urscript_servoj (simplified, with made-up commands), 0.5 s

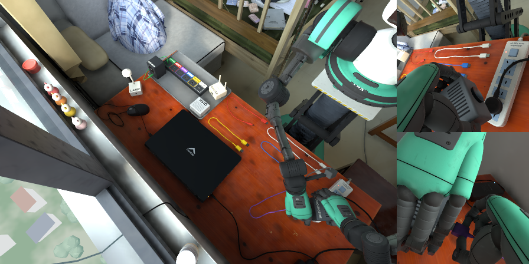R joints 66 4 -50 69 61 -66 6, 570 136 95, -23 27 -94, 71 71 3, 7, tips 17 32 107, 18 62 107, 7 45 63, -10 43 56, -22 42 51. L joints 96 39 -90 68 123 -98 -107, 520 187 120, 2 0 -100, 74 67 1, 69, tips 17 -6 124, 22 -90 126, 5 -90 125, -12 -90 122, -27 -93 108. Torso joints 212. Base. Camera 843 -87 878, -27 -31 -91, -70 71 -3
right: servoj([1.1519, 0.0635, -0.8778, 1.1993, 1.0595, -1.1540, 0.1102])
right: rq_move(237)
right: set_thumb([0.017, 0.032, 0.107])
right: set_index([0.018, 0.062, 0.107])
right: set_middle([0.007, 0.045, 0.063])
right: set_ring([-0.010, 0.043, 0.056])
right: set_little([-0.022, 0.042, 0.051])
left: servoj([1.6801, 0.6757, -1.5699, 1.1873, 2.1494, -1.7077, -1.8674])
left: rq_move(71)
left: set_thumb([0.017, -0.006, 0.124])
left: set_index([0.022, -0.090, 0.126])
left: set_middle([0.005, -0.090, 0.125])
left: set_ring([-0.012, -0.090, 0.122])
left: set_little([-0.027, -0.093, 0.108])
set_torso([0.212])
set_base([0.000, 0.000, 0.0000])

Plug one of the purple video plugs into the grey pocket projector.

right: servoj([1.1593, 0.0559, -0.8862, 1.1993, 1.0527, -1.1778, 0.1308])
right: rq_move(255)
right: set_thumb([0.021, 0.061, 0.085])
right: set_index([0.025, 0.033, 0.085])
right: set_ring([-0.011, 0.044, 0.055])
right: set_little([-0.021, 0.041, 0.051])
left: servoj([1.6819, 0.6756, -1.5681, 1.1907, 2.1517, -1.7066, -1.8664])
left: rq_move(111)
left: set_thumb([0.017, -0.067, 0.103])
left: set_index([0.020, -0.054, 0.120])
left: set_middle([0.005, -0.072, 0.122])
left: set_ring([-0.012, -0.081, 0.121])
left: set_little([-0.027, -0.090, 0.109])
set_base([0.000, 0.000, 0.0001])
